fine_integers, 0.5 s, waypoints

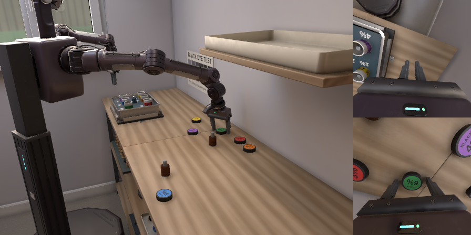R 570 -576 16, 17 0 -99, -3 100 0, 75. L 585 299 147, 1 0 -100, 24 97 0, 15. Base. Camera -580 -1382 587, 68 65 -33, 68 -73 -6
57020,-57594,1601,-443,29682,24,7514,58523,29948,14732,3811,31129,-5,1500,0,0,0

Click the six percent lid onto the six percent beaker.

56991,-57587,1603,-443,29693,41,1821,58541,29924,14729,3814,31138,-19,1500,-7,-11,4
